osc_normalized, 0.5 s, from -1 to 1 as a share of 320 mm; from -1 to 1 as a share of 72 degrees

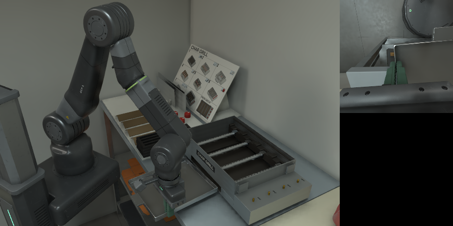R 46 -439 899, 1 1 -100, 42 91 1, 3. Base. Camera -492 -814 1603, 72 49 -48, 55 -83 -2

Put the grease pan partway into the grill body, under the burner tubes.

[0.034, -0.019, -0.004, -0.001, -0.003, 0.000, 1.00, 0.000, 0.000, 0.000]
